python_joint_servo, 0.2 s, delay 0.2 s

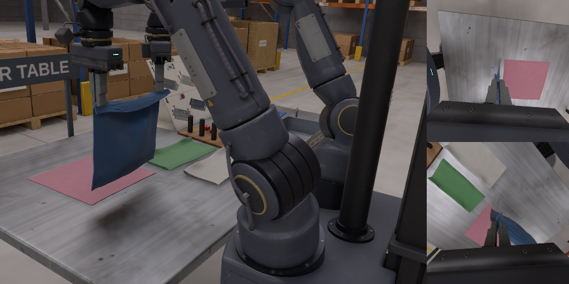R joints -27 37 -3 67 -17 85 -19, 520 -63 273, -1 0 -100, -72 69 0, 4. L joints -16 31 3 72 -21 84 -69, 519 144 272, 0 0 -100, 100 0 0, 4. Torso joints 540. Base. Camera -159 743 491, 50 -80 -33, -84 -54 5
right.servo_j([-0.470, 0.651, -0.044, 1.166, -0.293, 1.486, -0.324])
right.gripper.move(0.004)
left.servo_j([-0.274, 0.541, 0.046, 1.255, -0.360, 1.465, -1.199])
left.gripper.move(0.004)
torso.move(0.540)
base.move(0.000, 0.000, 0.000)

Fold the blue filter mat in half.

right.servo_j([-0.466, 0.636, -0.048, 1.262, -0.299, 1.399, -0.299])
left.servo_j([-0.264, 0.531, 0.045, 1.343, -0.365, 1.388, -1.183])
left.gripper.move(0.000)
